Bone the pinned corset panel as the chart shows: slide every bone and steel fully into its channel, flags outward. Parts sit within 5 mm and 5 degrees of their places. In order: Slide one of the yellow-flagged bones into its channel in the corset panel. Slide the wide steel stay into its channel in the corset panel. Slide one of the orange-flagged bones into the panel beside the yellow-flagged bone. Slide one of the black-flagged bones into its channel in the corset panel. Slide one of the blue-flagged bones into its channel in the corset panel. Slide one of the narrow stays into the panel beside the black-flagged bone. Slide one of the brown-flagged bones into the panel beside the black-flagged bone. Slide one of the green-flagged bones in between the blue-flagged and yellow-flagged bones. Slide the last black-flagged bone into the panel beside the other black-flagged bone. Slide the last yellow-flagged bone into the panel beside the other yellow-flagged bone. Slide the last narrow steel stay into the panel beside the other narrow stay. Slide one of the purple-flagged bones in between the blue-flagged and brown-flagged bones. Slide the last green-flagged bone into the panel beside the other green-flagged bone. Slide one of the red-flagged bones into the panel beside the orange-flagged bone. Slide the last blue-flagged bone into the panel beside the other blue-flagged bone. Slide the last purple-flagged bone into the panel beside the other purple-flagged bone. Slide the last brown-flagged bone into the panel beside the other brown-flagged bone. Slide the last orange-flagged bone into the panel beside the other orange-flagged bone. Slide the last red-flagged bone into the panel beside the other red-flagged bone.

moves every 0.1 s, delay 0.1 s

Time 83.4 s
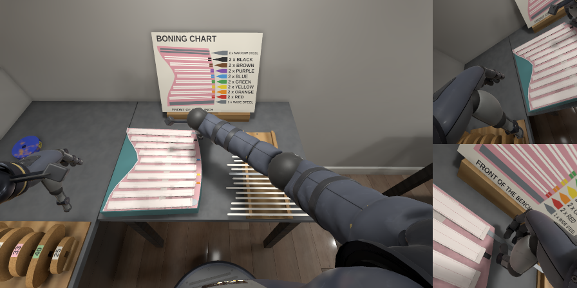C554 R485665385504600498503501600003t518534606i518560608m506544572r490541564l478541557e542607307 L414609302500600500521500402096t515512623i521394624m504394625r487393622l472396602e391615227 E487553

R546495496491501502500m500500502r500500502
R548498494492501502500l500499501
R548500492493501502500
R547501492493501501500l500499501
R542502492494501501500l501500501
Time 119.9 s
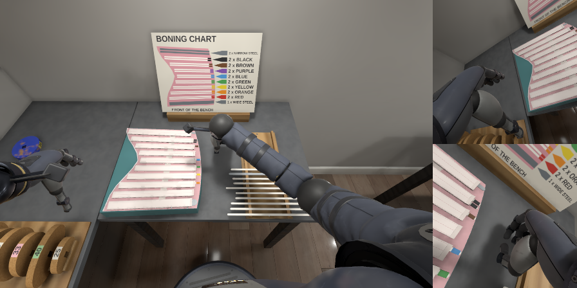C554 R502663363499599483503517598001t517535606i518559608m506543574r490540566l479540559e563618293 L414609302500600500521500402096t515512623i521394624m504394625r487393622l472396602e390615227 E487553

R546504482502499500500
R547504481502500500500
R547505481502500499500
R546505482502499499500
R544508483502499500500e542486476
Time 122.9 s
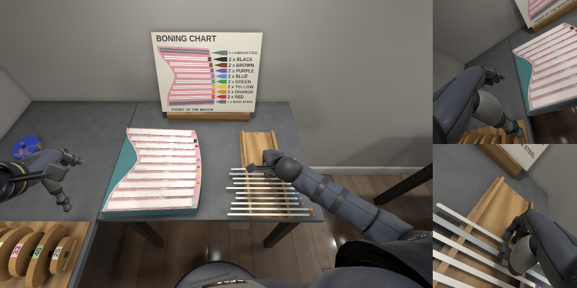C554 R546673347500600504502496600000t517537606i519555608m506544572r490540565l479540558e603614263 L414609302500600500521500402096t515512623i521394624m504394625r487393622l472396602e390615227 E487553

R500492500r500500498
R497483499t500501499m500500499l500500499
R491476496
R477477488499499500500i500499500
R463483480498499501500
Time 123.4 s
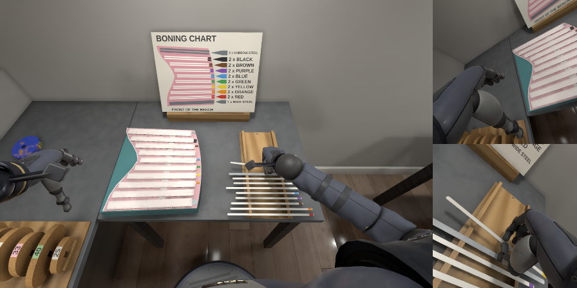C554 R545667346500600504502496600000t517536606i519554607m506543570r490541562l478540557e603614264 L414609302500600500521500402096t515512623i521394624m504394625r487393622l472396602e390615227 E487553

R457491477498499501500e477515502
R459497477498499500500t500501500e476515502
R469500483498499500500
R481500489
R491501495499500501500i500498499
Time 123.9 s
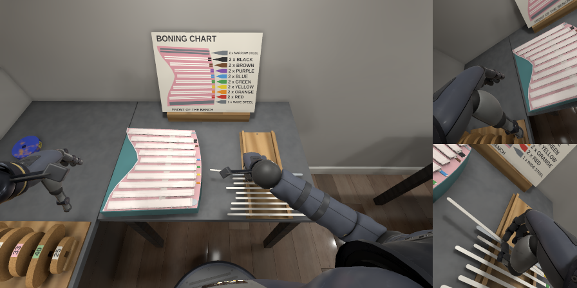C554 R525662335499600501500499600000t517537606i519554608m506543570r490541562l478540556e593621265 L414609302500600500521500402096t515512623i521394624m504394625r487393622l472396602e391615227 E487553

hold
hold
Rt500502499
R500500500501499500500
R497499500504496499500
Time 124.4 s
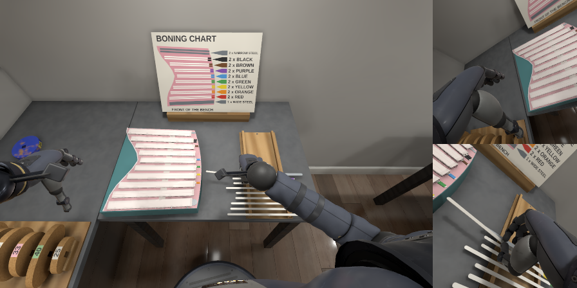C554 R522663334498600500500500600000t517537606i519553608m506543570r490541562l478540556e591622264 L414609302500600500521500402096t515512623i521394624m504394625r487393622l472396602e390615227 E487553

R493499500507492497500
R491501499507491497500
R491504500507492498500
R490507500
R488508500
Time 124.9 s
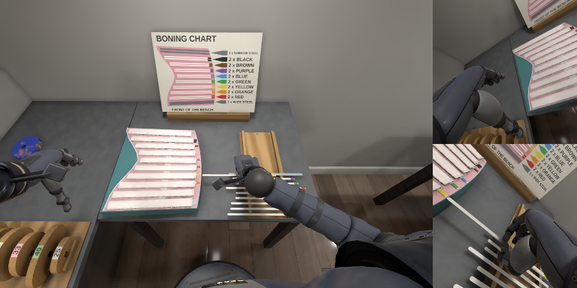C554 R519663334502599511487489598000t517537606i519553608m506543570r490541562l478540556e591622263 L414609302500600500521500402096t515512623i521394624m504394625r487393622l472396602e390615227 E487553

R486505500
R484502500
R477500500499500499500
R469500500497500499500
R459501500494500500500e461509516
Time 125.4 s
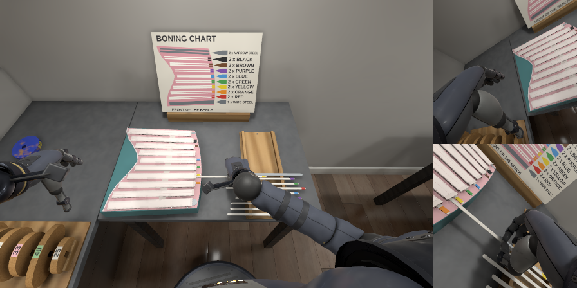C554 R509665334502599510486490599000t517537606i519553608m506543570r490541562l478540556e580626266 L414609302500600500521500402096t515512623i521394624m504394625r487393622l472396602e390615227 E487553

R454501501492500500500e456507519
R460500500494500500500e462505514
R472499500496500500500
R487499499
hold
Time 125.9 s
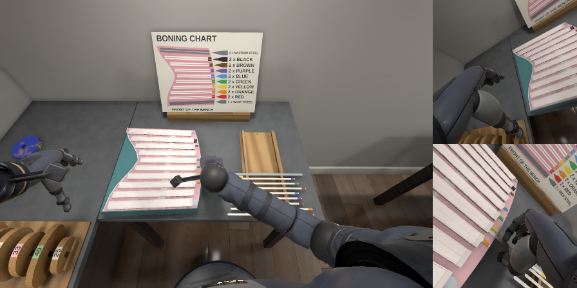C554 R490666334502600500487500599000t517537606i519553608m506543570r490541562l478540556e564629272 L415609302500600500521500402096t515512623i521394624m504394625r487393622l472396602e391615227 E487553

R500500500
hold
Rt500501500i500499500
hold
R501500500t500499500i500501500
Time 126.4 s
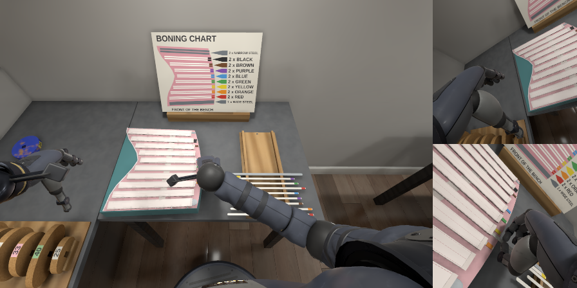C554 R489666334502600500486500599000t517537606i519553608m506543570r490541562l478540556e563629272 L414609302500600500521500402096t515512623i521394624m504394625r487393622l472396602e390615227 E487553

Rt500498500i500503500
Rt500496501i499504500
Rt500496500i499506500
Rt500499500m500500502r500500502l500500502
hold
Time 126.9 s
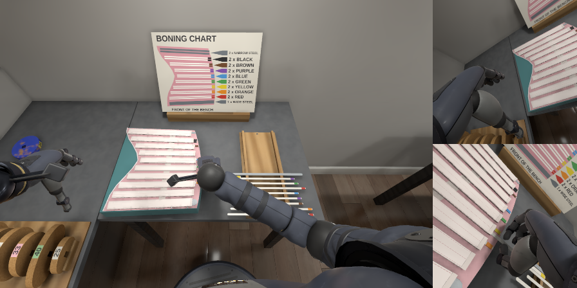C554 R489666334502600500486500599003t517533607i518559608m506543570r490541562l478540556e563629272 L414609302500600500521500402096t515512623i521394624m504394625r487393622l472396602e390615227 E487553

R501500500m500500502r500500502
R504499500m500500502r500500502l501500501
R510498500499500500500m500500502
R521495500495502500500l500500501
R531493500490505500500
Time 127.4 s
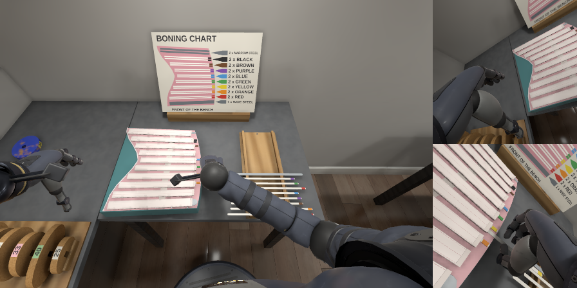C554 R494665334502600497488503599003t517534607i518560608m506543573r490540566l479540559e567628272 L414609302500600500521500402096t515512623i521394624m504394625r487393622l472396602e390615227 E487553

R540495499489505500500
R545498497489505500500
R548500494489505499500
R547501493490504499500e533490494
R541502494491504500500
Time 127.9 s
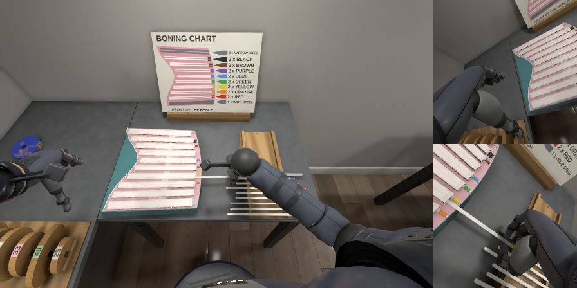C554 R515663331501598478496522598003t517534607i518560608m506543574r490540566l478540559e578626270 L414609302500600500521500402096t515512623i521394624m504394625r487393622l472396602e390615227 E487553

R532502496493503500500
R517505498496502500500
R503507499
R491505500
R483502500
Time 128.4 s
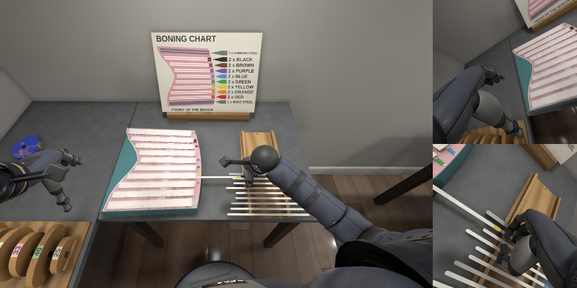C554 R526666329500595470500530595003t517534607i518560608m506543574r490540566l478540559e587623267 L414609302500600500521500402096t515512623i521394624m504394625r487393622l472396602e390615227 E487553

R469500500
R457499500
R450498500
R449498499
R452498499
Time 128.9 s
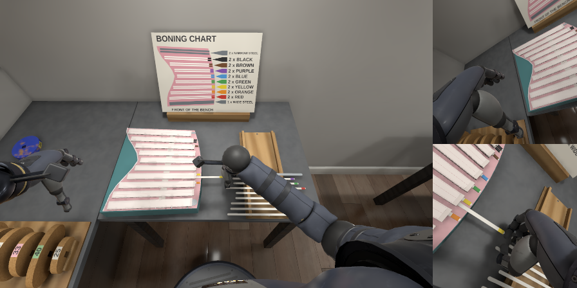C554 R505666329500595470500530595003t517534607i518560608m506543574r490540566l478540559e572627272 L414609302500600500521500402096t515512623i521394624m504394625r487393622l472396602e390615227 E487553

R459498500500500500500e470498518
R471498500e484494520
R482498501e490495513
R490498500
R494498499
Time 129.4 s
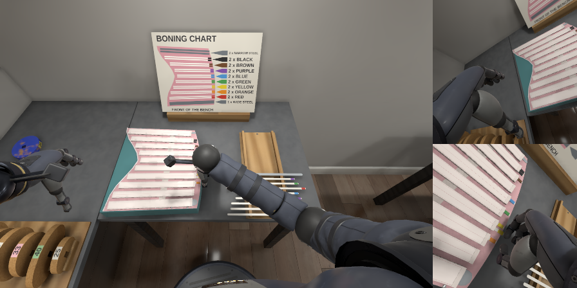C554 R488665330500595470500530595003t517534607i518560608m506543574r490540566l478540559e558626280 L414609302500600500521500402096t515512623i521394624m504394625r487393622l472396602e390615226 E487553

R495499499
R496500500
R498501501
R499501500
hold
hold
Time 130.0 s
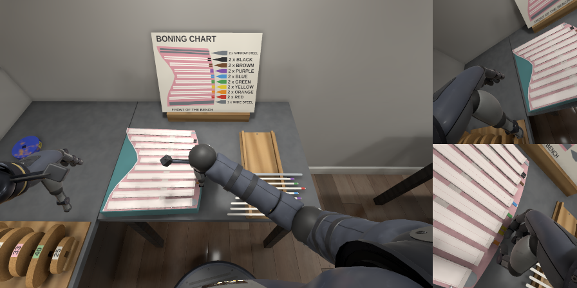C554 R486664330500595470500530595003t517534607i518560608m506543574r490540566l478540559e555626280 L414609302500600500521500402096t515512623i521394624m504394625r487393622l472396602e390615227 E487553

R505497500501500500500
R514494501503500500500
R530495504504500500500
R542498506504500500500
R549501508504500500500
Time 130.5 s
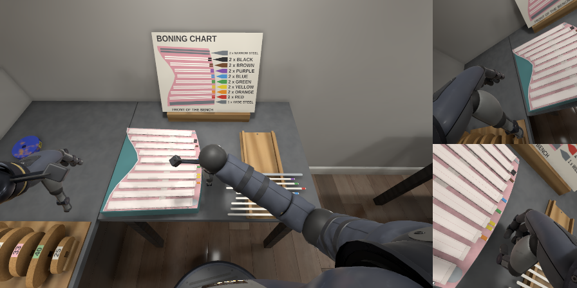C554 R496663331500597475500525597003t517534607i518560608m506543574r490540566l478540559e562626279 L414609302500600500521500402096t515512623i521394624m504394625r487393622l472396602e391615227 E487553

R551503509504500500500m500500501e546492491
R551504509504501500500
R551504509504501500500
R551505509504500500500
R550506509503500500500
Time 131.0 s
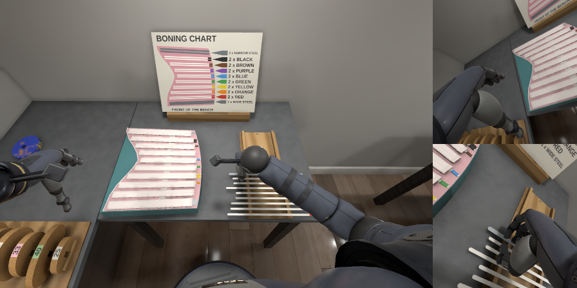C554 R523664336500598482501518598003t517534607i518560608m507543574r490540566l478540559e586622272 L414609302500600500521500402096t515512623i521394624m504394625r487393622l472396602e390615227 E487553

R549508509503500500500
R545510509503501500500
R533510507e522486493
R520508504
R510505501
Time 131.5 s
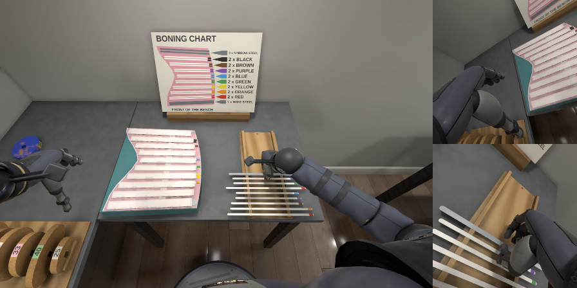C554 R545669340499599486502514599003t517534607i518560608m507543574r490540566l478540559e603613266 L414609302500600500521500402096t515512623i521394624m504394625r487393622l472396602e390615227 E487553

hold
hold
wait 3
R499499500
hold
hold
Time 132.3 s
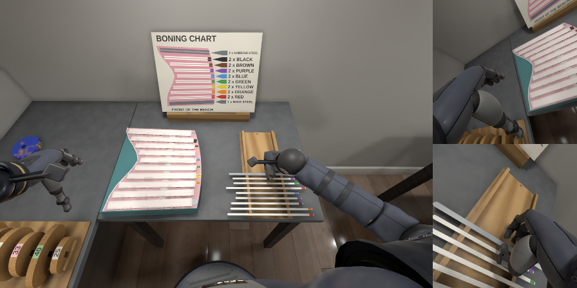C554 R547670340500599486502514599003t517534607i518560608m507543574r490540566l478540559e604612265 L414609302500600500521500402096t515512623i521394624m504394625r487393622l472396602e390615227 E487553

hold
R500506500
R500512500
R500511499
R500506501501500499500
R500503505502500499500
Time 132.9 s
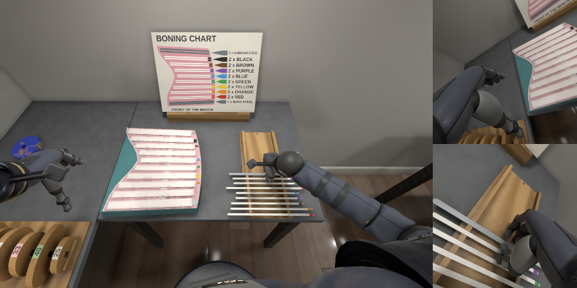C554 R547673340500599487502513599003t517534607i518560608m507543574r490540566l478540559e603614265 L414609302500600500521500402096t515512623i521394624m504394625r487393622l472396602e390615227 E487553

R500501510504500500500
R501500511510500500500
R501500508514500500500
R500500503510500500500
hold
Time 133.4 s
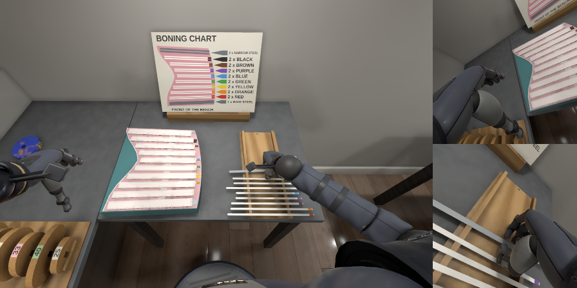C554 R547674345500600500502500600003t517534607i518560608m507543574r490540566l478540559e603615262 L414609302500600500521500402096t515512623i521394624m504394625r487393622l472396602e390615227 E487553

hold
hold
hold
Ri500499500
Rt501505500i501495500
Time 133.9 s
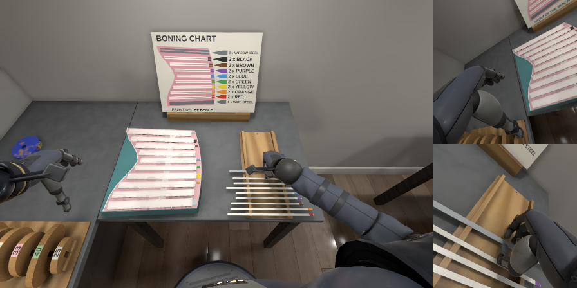C554 R547674345500600503502497600003t517534607i518560608m507543574r490540566l478540559e602615261 L414609302500600500521500402096t515512623i521394624m504394625r487393622l472396602e390615227 E487553

hold
Rt500504500i500495500
Rt500498499i500499499
Rt500501498i500497498m500500498r500500498l501500498
Rm500500497r500500497
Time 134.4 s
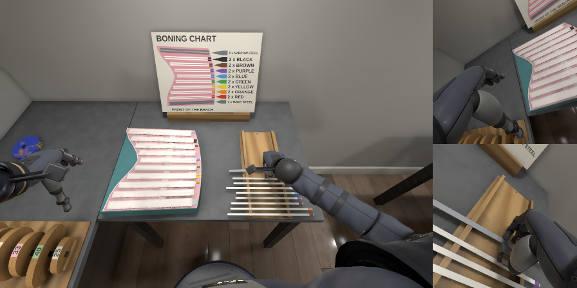C554 R547674345500600503502497600000t517536607i518557608m507543574r490540566l478540559e602615261 L414609302500600500521500402096t515512623i521394624m504394625r487393622l472396602e390615227 E487553

R500498500t500503499m500500497l501500497
R500495500m500500497r500500497
R499488501m500500497r500500497l500500498
R497480503i500497499m500500497l500500498
R489476512m500500497r500501498l500501498
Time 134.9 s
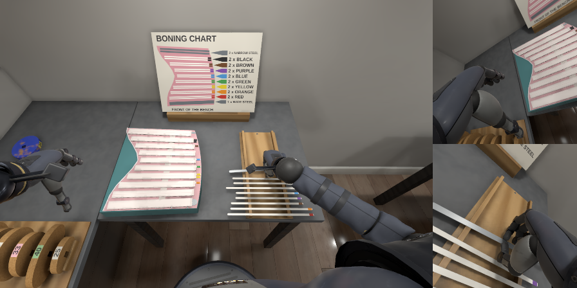C554 R547671345501600503502497600000t517536606i519555607m507543570r490540562l479540556e603615262 L414609302500600500521500402096t515512623i521394624m504394625r487393622l472396602e390615227 E487553

R479478525t501503498
R471485534499501501500m500501498
R467493539e465508536
R466498540499501501500
R466499540499502501500
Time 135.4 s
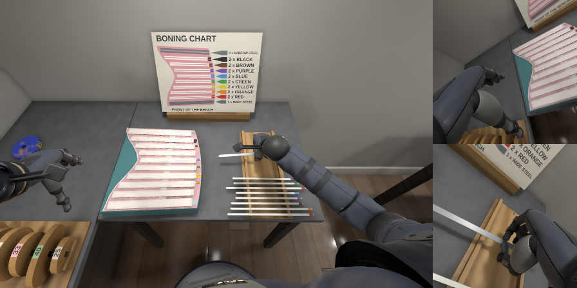C554 R535662359500600502503498600000t518536606i519555607m507544566r490541560l479541554e592618275 L414609302500600500521500402096t515512623i521394624m504394625r487393622l472396602e390615227 E487553

R468500537
R471500533500501501500
R478500525
R487500516
R494500508
